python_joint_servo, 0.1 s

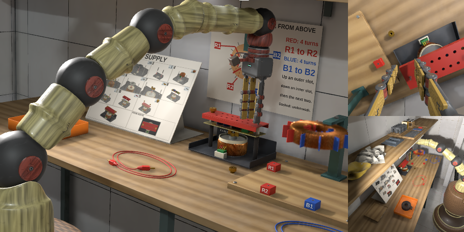R joints 9 45 5 44 0 86 15, 798 -118 160, 0 1 -100, 41 91 0, 40. Torso joints 28. Base. Camera -681 -994 585, 76 60 -25, 63 -77 6
arm.servo_j([0.156, 0.788, 0.087, 0.760, 0.006, 1.506, 0.270])
arm.gripper.move(0.040)
torso.move(0.028)
base.move(0.000, 0.000, 0.000)

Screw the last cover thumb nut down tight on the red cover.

arm.servo_j([0.172, 0.652, 0.167, 0.926, -0.004, 1.396, -0.072])
